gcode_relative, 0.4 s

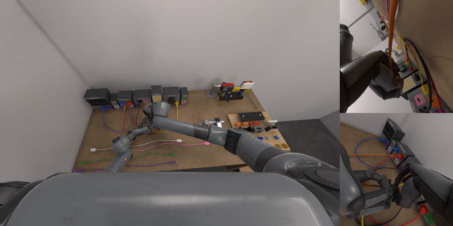R 498 133 896, 2 6 -100, 72 69 6, 0, tips 17 35 107, 25 54 109, 6 45 63, -14 43 57. L 471 141 901, 98 -13 -12, 14 99 1, 13, tips 20 -28 124, 25 -66 125, 6 -49 119, -12 -33 68. Base. Head 0 58. Camera 119 0 1547, 53 0 -85, 0 -100 0

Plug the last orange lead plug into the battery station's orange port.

T1 G91 G1 X0.0 Y0.0 Z0.0 A0.0 B0.0 C0.0 S0.3
T2 G91 G1 X0.0 Y0.0 Z0.0 A0.0 B0.0 C0.0 S0.0
T2 M100 (thumb) 1.6 -8.7 -1.2
T2 M100 (index) -1.0 16.8 -8.9
